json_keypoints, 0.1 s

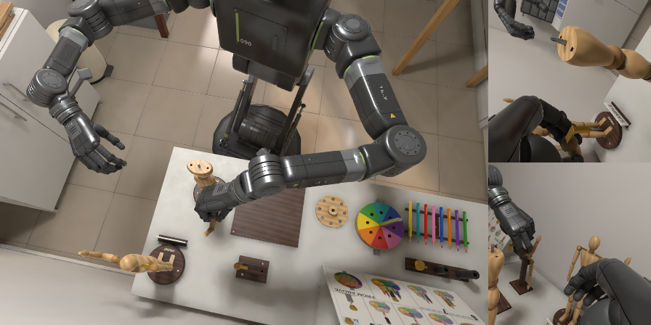R 536 -184 313, -6 57 -82, 68 62 38, 50, tips 15 14 125, 21 79 126, 4 80 125, -12 80 122, -27 82 109. L 568 102 270, 49 9 -86, -20 98 -1, 9, tips 15 -34 124, 24 -58 125, 6 -59 125, -10 -43 56, -22 -42 51. Base. Camera 645 222 1033, -30 -14 -94, -43 90 0
{"right": {"points": [542.6, -252.0, 411.8, 511.7, -206.0, 299.8, 559.5, -162.3, 326.4], "thumb": [14.7, 14.4, 124.6], "index": [21.0, 79.1, 125.6], "middle": [4.1, 79.6, 125.3], "ring": [-12.4, 80.0, 121.7], "little": [-27.3, 82.1, 109.0]}, "left": {"points": [508.7, 91.3, 373.5, 565.1, 116.8, 269.7, 570.9, 88.2, 269.9], "thumb": [15.5, -34.3, 123.8], "index": [24.5, -58.0, 125.5], "middle": [6.4, -59.0, 125.1], "ring": [-10.2, -42.9, 56.1], "little": [-22.2, -42.1, 50.9]}, "base": [0.0, 0.0, 0.000]}

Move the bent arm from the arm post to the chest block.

{"right": {"points": [542.7, -252.0, 411.8, 511.7, -206.1, 299.7, 559.6, -162.3, 326.3], "thumb": [14.8, 14.1, 124.7], "index": [20.9, 79.0, 125.7], "middle": [4.1, 79.5, 125.8], "ring": [-12.4, 79.8, 121.7], "little": [-27.0, 81.9, 108.8]}, "left": {"points": [501.6, 80.7, 381.8, 561.9, 90.6, 278.0, 562.4, 70.6, 278.3], "thumb": [17.2, -43.5, 120.9], "index": [22.9, -52.5, 123.5], "middle": [5.9, -55.3, 123.8], "ring": [-10.3, -43.1, 56.0], "little": [-21.6, -41.7, 50.8]}, "base": [-0.1, -0.1, 0.000]}
